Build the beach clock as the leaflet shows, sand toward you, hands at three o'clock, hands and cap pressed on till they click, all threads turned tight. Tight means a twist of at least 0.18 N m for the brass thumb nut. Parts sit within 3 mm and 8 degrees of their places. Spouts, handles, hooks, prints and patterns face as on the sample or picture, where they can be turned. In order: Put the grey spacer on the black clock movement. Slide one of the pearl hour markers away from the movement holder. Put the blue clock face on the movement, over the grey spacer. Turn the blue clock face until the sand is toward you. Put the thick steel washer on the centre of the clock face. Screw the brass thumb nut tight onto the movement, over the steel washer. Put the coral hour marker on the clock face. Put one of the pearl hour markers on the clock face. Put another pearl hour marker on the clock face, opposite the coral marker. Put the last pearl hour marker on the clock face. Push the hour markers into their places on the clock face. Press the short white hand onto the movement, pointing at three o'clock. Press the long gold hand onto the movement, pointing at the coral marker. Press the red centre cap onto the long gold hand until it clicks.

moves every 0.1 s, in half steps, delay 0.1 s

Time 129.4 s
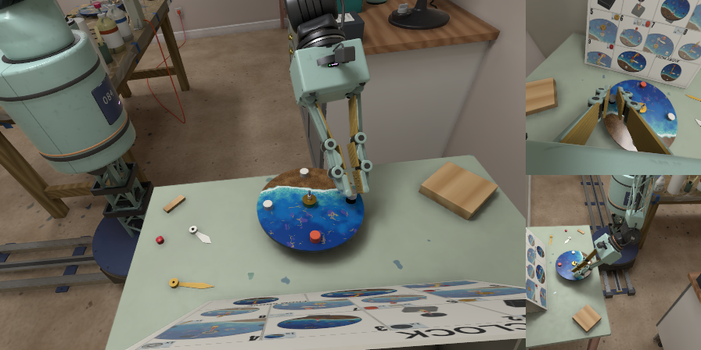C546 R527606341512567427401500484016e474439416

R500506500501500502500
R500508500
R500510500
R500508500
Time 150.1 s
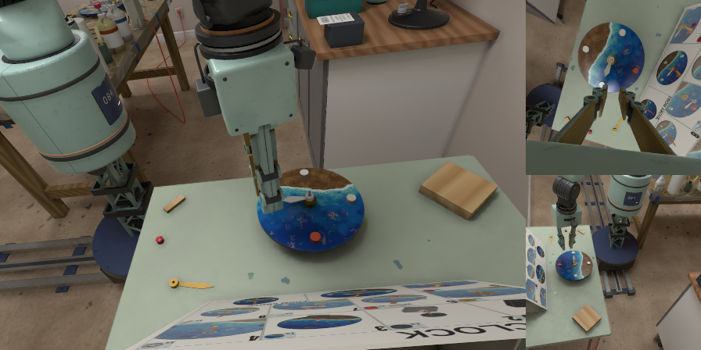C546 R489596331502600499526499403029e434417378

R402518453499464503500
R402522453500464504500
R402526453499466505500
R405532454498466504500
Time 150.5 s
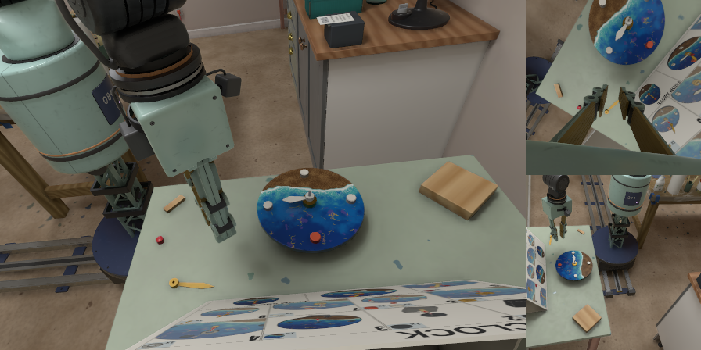C546 R466600321502600500552499415029e423416369

R410536458499466503500
R423538464499470503500
R440538470500476504500
R459530482499482505500
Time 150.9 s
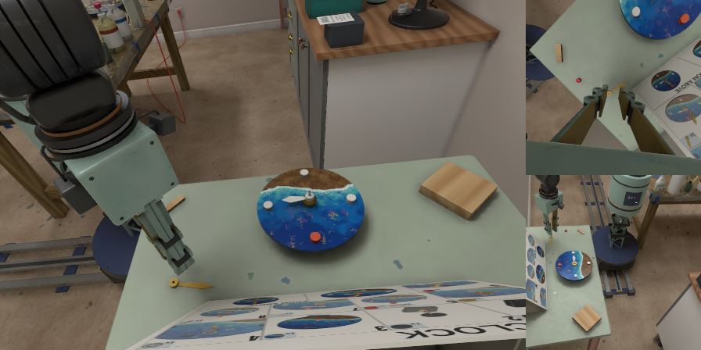C546 R449607312502600500570499429029e415419359

R477522488498484504500
R491512496498476501500
R497504499498462501500
R501500502499442503500
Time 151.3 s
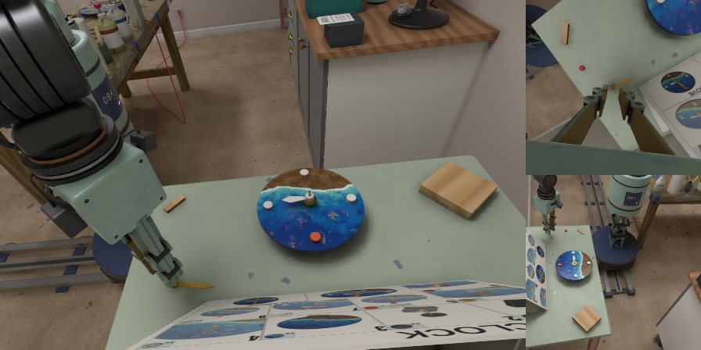C546 R444611310501600500581499441029e413422354

R501500502499424503500
R502502499498416501500
R500500500500414500500
R501498502500414500500
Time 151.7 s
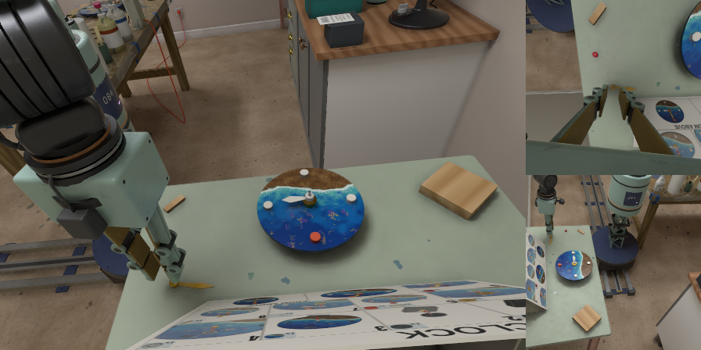C546 R444611310500600500600500492029e413422355

R500500500500414500500
R500500500500414500500
R500500500500414500500
R500500500500414500500
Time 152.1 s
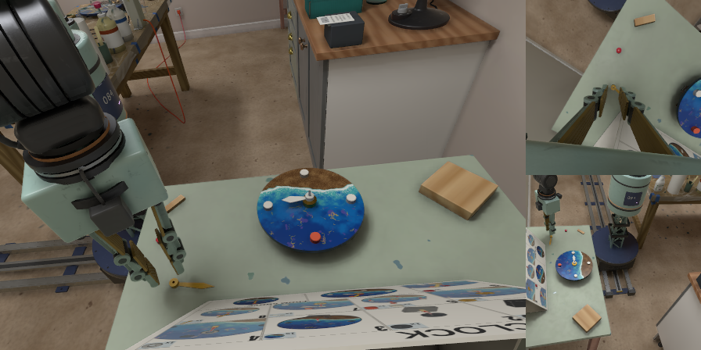C546 R444611310500600500585500552029e413422355

R500500500500414500500
R500500500500414500500
R500500500500418500500
R500500500500432500500
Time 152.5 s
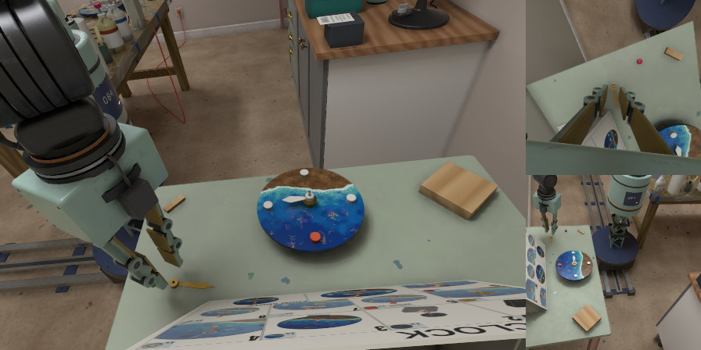C546 R444611310500600500538500592029e413422355

R500500500498450501500
R500500500500472500500
R500500500
R499500498500500500500
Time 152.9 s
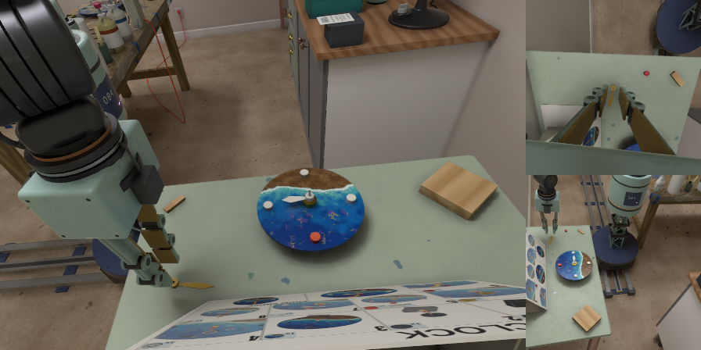C546 R444611310500600500508500600029e413422355

hold
hold
R500508500500502500500
R501518502500504500500
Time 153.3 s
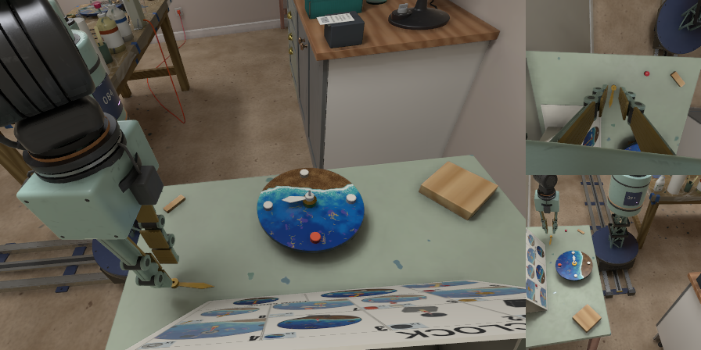C546 R444611310500600500508500600029e413422355

R499530503500506500500
R498536501500506500500
R498538501500506500500
R500536500
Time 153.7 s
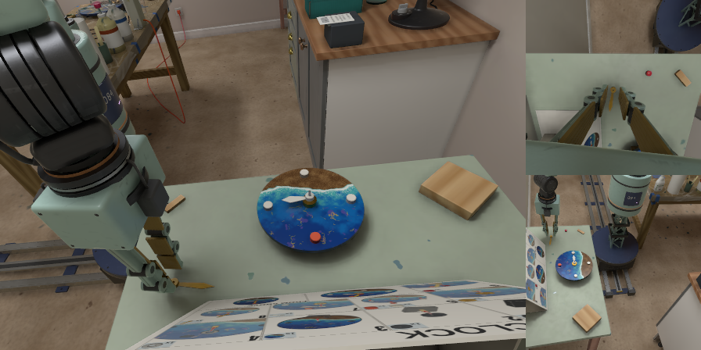C546 R444618310500600500512500599029e415426352

R500526500499502498500
R500514500
hold
R500502500
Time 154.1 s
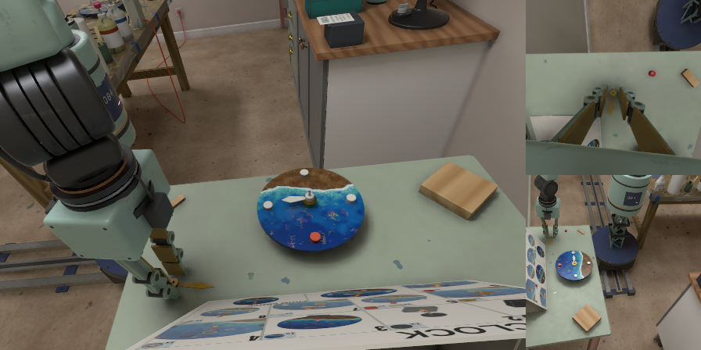C546 R444622310500600500514500599029e417430349

hold
R500500500500500500470
hold
hold
hold
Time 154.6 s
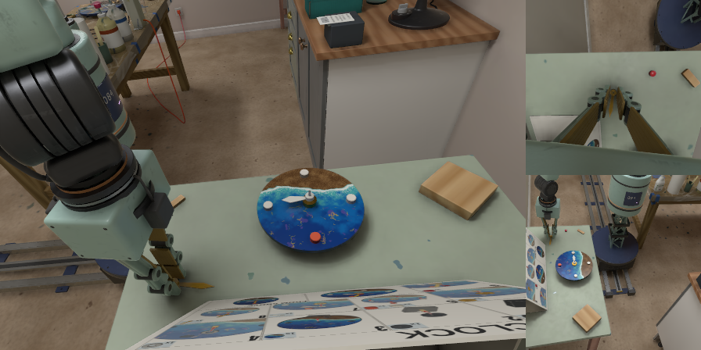C546 R444622310501600500514500599018e417430349

hold
hold
hold
hold
R500494500
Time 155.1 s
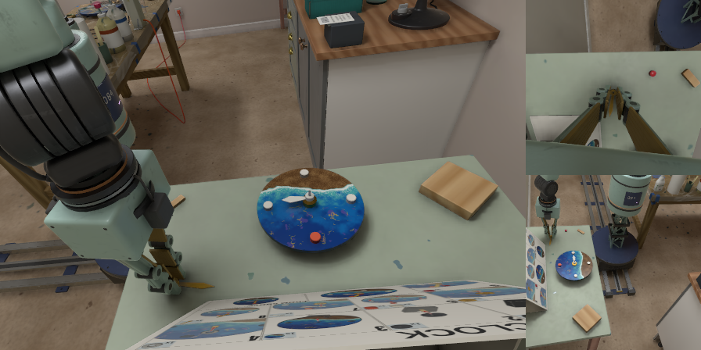C546 R444622310501600500514500599014e417430349

R501486502500504500500
R508476505500510500500
R517468509500516500500
R530460512500522500500
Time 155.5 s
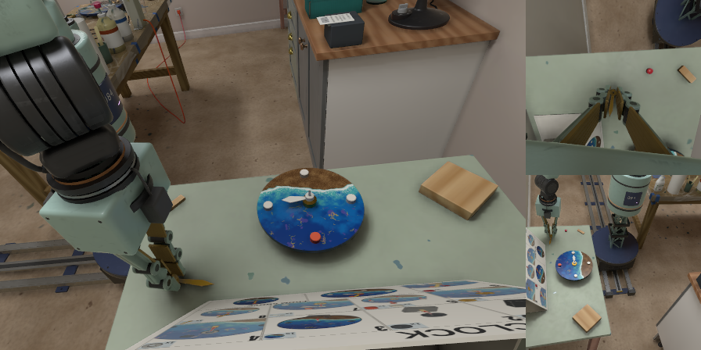C546 R445619311501600500518500598014e416428351

R541458518500530500500
R548462523500534500500
R555466526500536500500
R559470528502538499500
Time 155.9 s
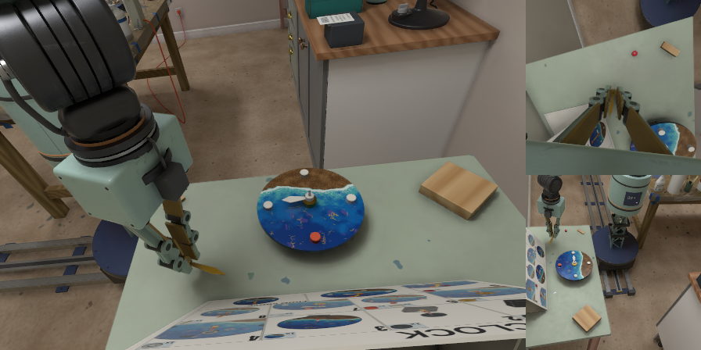C546 R454611315500600499539501592014e419422358

R561474529502538499500
R563476528502538499500
R563476528501536497500
R563478528501536497500
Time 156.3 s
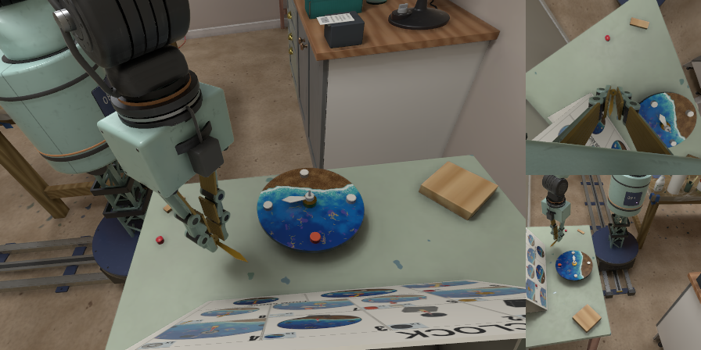C546 R467605321500600499563501577014e425420366

R563478528501538497500
R562480530501538497500
R562482530501536497500
R564484529501536497500
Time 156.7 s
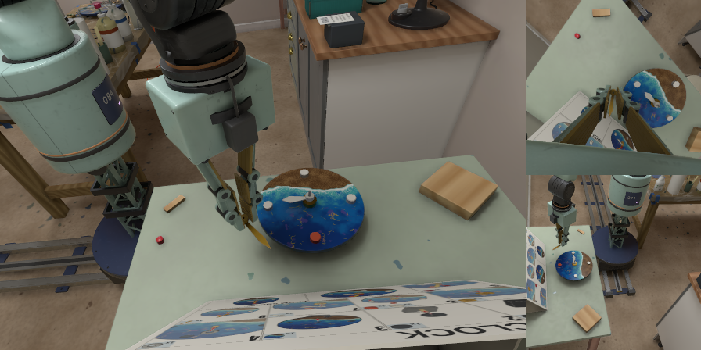C546 R480601327500600499582501557014e430419373

R564486529502538499500
R564488529501538497500
R564490529501538497500
R563494528501536497500
